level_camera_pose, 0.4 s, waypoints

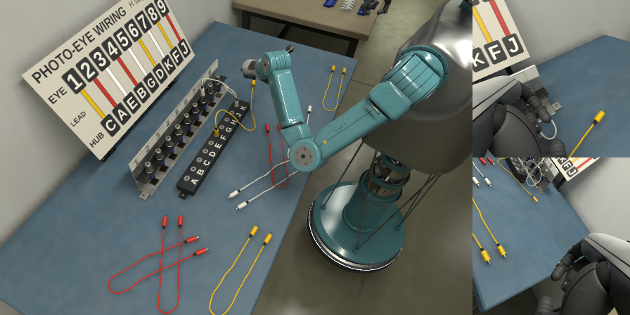R 537 716 1235, 0 100 0, -100 0 -5, 14, tips 17 26 106, 17 67 108, 6 44 74. L 72 773 922, 22 91 36, 86 -1 -51, 14, tips 17 -26 107, 17 -68 107, 6 -43 75. Base. Camera 909, 0 80 60, 100 0 0
R634679559500600500400500495014t500500500i500500500m500500500 L518693481522591536586499449014t500500500i500500500m500500500 B500500500

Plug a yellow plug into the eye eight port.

Ri500499500m500500499 L516721507507582557599500488014
